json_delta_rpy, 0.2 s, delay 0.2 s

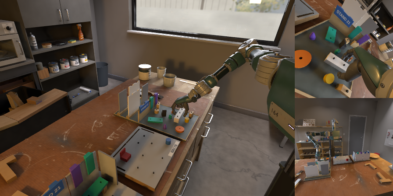R 313 -462 37, 0 0 -100, 89 -45 0, 45, tips 15 17 124, 24 77 125, 6 77 125, -10 40 66, -21 39 60. Base. Camera 536 458 656, -2 -87 -49, -100 1 2

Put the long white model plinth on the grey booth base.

{"arm": {"grip": 0.43, "thumb": {"thumb_x": -0.1, "thumb_y": 2.9, "thumb_z": 0.0}, "index": {"index_x": 0.0, "index_y": -2.3, "index_z": 0.0}, "middle": {"middle_x": 0.0, "middle_y": -3.0, "middle_z": 0.0}}}
